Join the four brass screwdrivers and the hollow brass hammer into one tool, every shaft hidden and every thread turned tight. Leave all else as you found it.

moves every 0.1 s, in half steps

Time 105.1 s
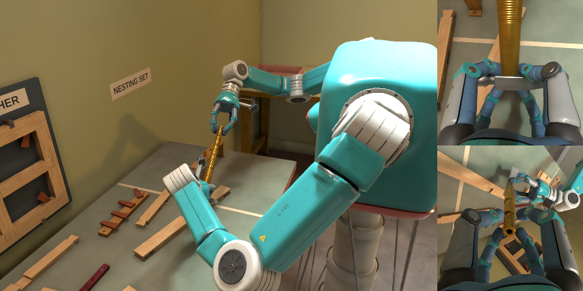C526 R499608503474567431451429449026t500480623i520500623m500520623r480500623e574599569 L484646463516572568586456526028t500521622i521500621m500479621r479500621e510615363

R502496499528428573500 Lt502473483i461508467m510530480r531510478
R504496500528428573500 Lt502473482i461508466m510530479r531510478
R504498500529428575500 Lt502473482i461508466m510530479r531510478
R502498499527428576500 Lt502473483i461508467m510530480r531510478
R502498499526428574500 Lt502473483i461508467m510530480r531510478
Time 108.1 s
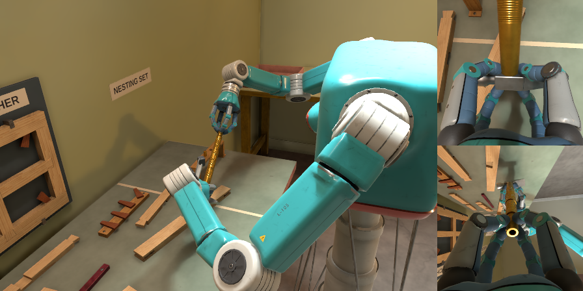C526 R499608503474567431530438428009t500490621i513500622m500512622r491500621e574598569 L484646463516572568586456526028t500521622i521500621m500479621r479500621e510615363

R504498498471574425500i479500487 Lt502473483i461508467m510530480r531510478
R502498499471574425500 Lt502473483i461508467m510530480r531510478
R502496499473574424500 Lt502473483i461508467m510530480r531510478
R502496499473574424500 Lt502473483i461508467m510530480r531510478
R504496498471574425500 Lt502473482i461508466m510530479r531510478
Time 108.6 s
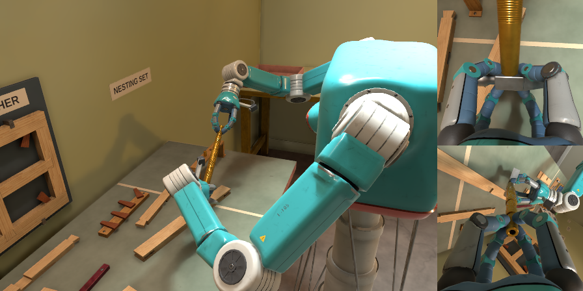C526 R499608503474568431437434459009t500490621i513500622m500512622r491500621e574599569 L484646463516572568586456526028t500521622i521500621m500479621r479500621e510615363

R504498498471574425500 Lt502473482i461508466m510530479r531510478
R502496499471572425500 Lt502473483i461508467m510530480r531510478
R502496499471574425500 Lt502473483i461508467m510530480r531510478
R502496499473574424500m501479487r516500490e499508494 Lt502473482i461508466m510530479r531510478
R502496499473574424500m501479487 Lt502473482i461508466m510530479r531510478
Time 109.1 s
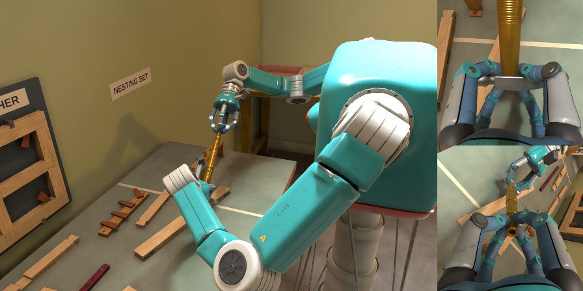C526 R499608503473567431404487524009t500490621i513500622m500513622r491500621e574600568 L484646463516572568586456526028t500521622i521500621m500479621r479500621e510615363

R502498499471574425500i478500487m502479487 Lt502473482i461508466m510530479r531510478
R503498501471574425500m502479487 Lt502473483i461508467m510530480r531510478
R503496501471574425500m502479487 Lt502473483i461508467m510530480r531510478
R502496499473574424500m502479487 Lt502473482i461508466m510530479r531510478
R502496499474572426500m502479487 Lt502473482i461508466m510530479r531510478
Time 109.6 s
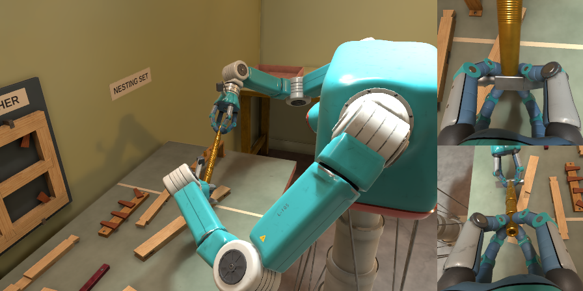C526 R499608503474567431465560572009t500490621i513500622m500513622r491500621e574601567 L484646463516572568586456527028t500521622i521500621m500479621r479500621e510615363

R502496499471574425500t501510495m502479487 Lt502473482i461508466m510530479r531510478
R502498499473570429500m502479487 Lt502473482i461508466m510530479r531510478
R504498498482546453500i478500486m502479486 Lt502473482i461508466m510530479r531510478
Rt501510494m502479487 Lt502473482i461508467m510530480r531510478
R502496499t501510494m502479487 Lt502473482i461508467m510530480r531510478
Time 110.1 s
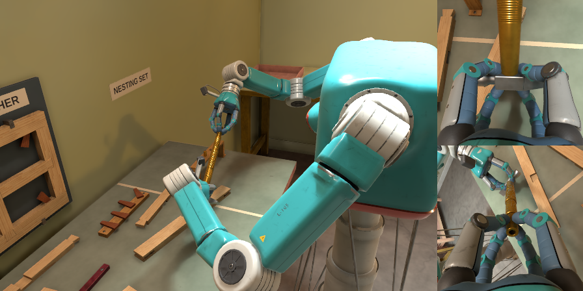C526 R499608503473567431532574559009t500490622i513500622m500513622r491500621e574602567 L484646463516572568586456527028t500521622i521500621m500479621r479500621e510615363

R502496499500500500500t501510494m503479487 Lt502473482i461508466m510530479r531510478
Rt501509494m503479487 Lt502473482i461508466m510530479r531510478
Rt501508495i482500489m502482490r513500492 Lt502473482i461508466m510530479r531510478
R502496499502496504500t500503499i493500497m501493497r505500498 Lt502473482i461508467m510530480r531510478
R502496499503492507500t500499500i501500500m500501500r499500500 Lt502473482i461508467m510530480r531510478
R502498499506482517500t500498500i502500500m500502500r498500500 Lt502473482i461508467m510530480r531510478
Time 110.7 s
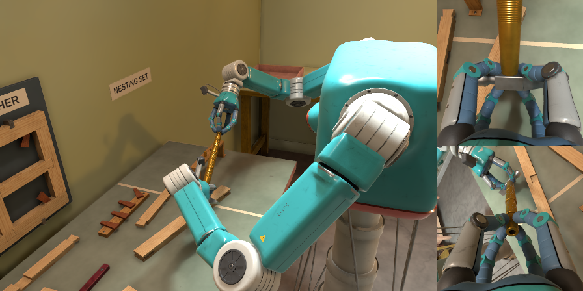C526 R499608503474567431527574562012t500489622i515500623m500514623r489500622e574601567 L484646463516572568586456527028t500521622i521500621m500479621r479500621e510615363

R503498501511470532500t500497500i503500500m500503500r497500500 Lt502473482i461508466m510530479r531510478
R503498501520452550500t500496500i504500500m500503500r496500500 Lt502473482i461508466m510530479r531510478
R504498498525436566500t500493501i505500501m500506500r493500501 Lt502473482i461508467m510530480r531510478
R503496496527430571500t500494501i504500500m500504500r493500501 Lt502473482i461508467m510530480r531510478
R502496499528428573500t500495500m500503500 Lt502473482i461508467m510530480r531510478
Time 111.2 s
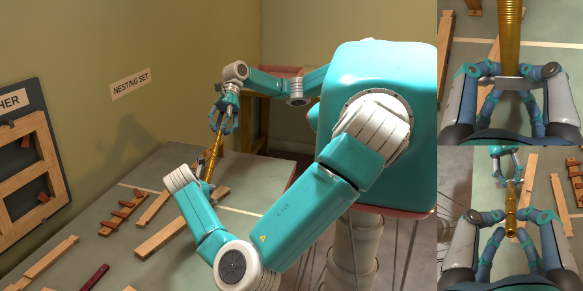C526 R499608502473567431453553570025t500481623i520500623m500520623r482500622e574601567 L484646463516572568586456526028t500521622i521500621m500479621r479500621e510615363

R502496499529428575500t500497500r497500501 Lt502473482i461508466m510530480r531510478
R502498499526428574500i501500500 Lt502473482i461508466m510530480r531510478
R503498501528428573500 Lt502473482i461508467m510530480r531510478
R503498501528428573500r499500500 Lt502473482i461508467m510530480r531510478
R502496499529426575500 Lt502473482i461508467m510530480r531510478
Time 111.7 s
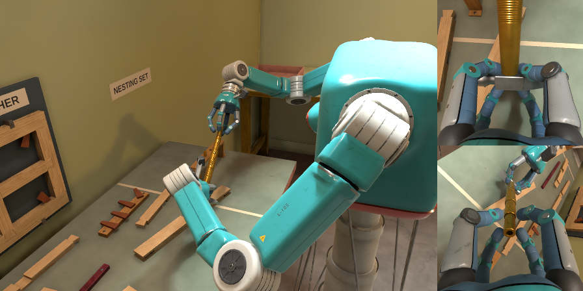C526 R499608503474567431404485522028t500479623i521500623m500520623r480500623e575600568 L484646463516572568586456526028t500521622i521500621m500479621r479500621e510615363

R502496499529428575500 Lt502473482i461508466m510530480r531510478
R502496499528428573500 Lt502473482i461508466m510530480r531510478
R504496498528428573500 Lt502473482i461508467m510530480r531510478
R502496499526428574500 Lt502473482i461508467m510530480r531510478
R502498499526426574500 Lt502473482i461508467m510530480r531510478
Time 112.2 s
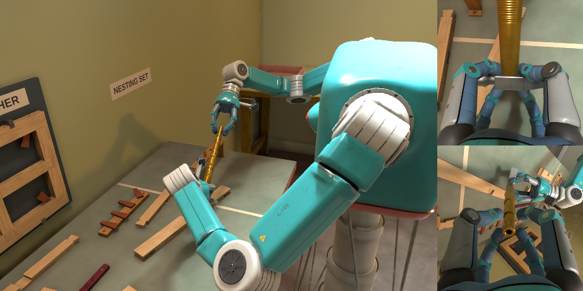C526 R499608503473567431444431454028t500479623i521500623m500520623r479500623e575599569 L484646463516572568586456526028t500521622i521500621m500479621r479500621e510615363

R502498499528428573500 Lt502473482i461508466m510530480r531510478
R502496499529428575500 Lt502473482i461508466m510530480r531510478
R504496498529428575500 Lt502473482i461508467m510530480r531510478
R504496498529428575500 Lt502473482i461508467m510530480r531510478
R502498499529426575500 Lt502473482i461508467m510530480r531510478
